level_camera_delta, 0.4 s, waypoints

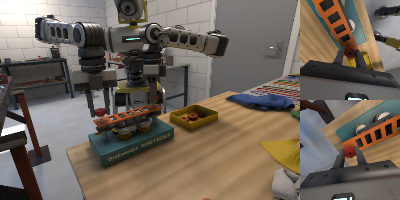R -154 184 456, 0 100 0, 95 0 33, 32. L 4 184 559, 0 100 0, 10 0 100, 32. Base. Camera 327, -1 32 95, 100 5 0

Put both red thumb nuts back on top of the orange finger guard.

R500513500500504499490 L501513500501504499468 B500500500
